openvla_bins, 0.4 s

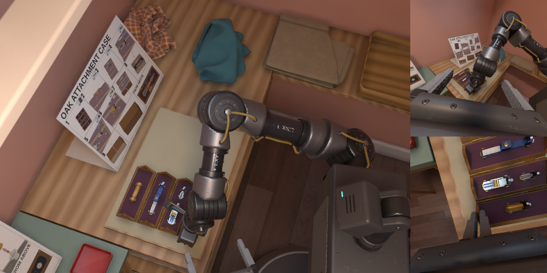R -56 289 1440, -20 42 89, 31 -83 46, 7. L 22 256 1060, -30 -60 74, 96 -20 22, 110. Camera 1461, 2 -48 -88

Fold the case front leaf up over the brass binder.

118 124 127 112 173 103 18 128 128 128 128 128 128 255
